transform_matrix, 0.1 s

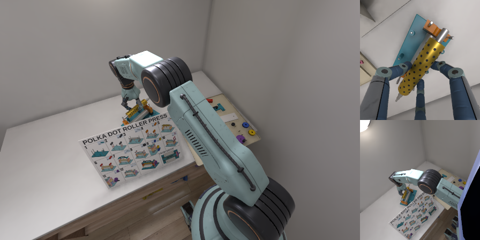R 619 176 131, -2 1 -100, 88 47 -1, 46, tips 0 -28 148, 27 19 150, -27 17 149. Base. Head -26 54. Camera 37 179 732, 52 -25 -81, -44 -90 0
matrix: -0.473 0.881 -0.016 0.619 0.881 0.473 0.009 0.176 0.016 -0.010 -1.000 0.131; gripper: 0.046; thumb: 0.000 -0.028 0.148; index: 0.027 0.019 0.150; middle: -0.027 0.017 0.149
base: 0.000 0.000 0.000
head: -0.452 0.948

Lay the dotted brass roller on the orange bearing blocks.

matrix: -0.482 0.876 -0.012 0.613 0.876 0.482 0.016 0.183 0.020 -0.003 -1.000 0.111; gripper: 0.031; thumb: 0.000 -0.019 0.145; index: 0.025 0.014 0.149; middle: -0.025 0.013 0.148
